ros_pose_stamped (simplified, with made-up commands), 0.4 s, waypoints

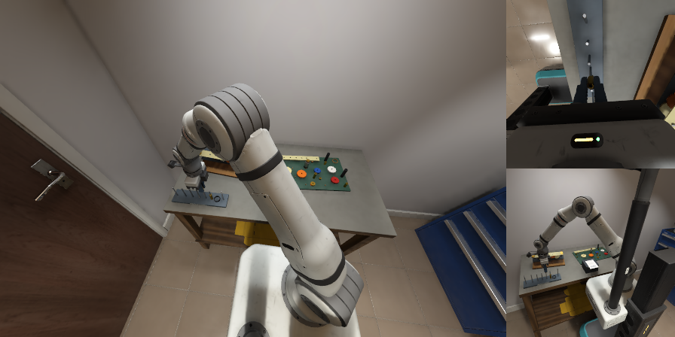R 377 443 104, 0 -1 -100, 100 2 0, 11. Base. Head 8 51. Camera -1 160 746, 63 8 -77, 13 -99 0
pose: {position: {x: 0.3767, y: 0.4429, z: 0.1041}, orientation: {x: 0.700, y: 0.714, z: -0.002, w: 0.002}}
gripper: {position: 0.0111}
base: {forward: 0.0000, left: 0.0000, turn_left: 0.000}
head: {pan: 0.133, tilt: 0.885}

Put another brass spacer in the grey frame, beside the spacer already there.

pose: {position: {x: 0.3768, y: 0.4429, z: 0.0858}, orientation: {x: 0.700, y: 0.714, z: -0.001, w: 0.002}}
gripper: {position: 0.0001}
head: {pan: 0.131, tilt: 0.885}
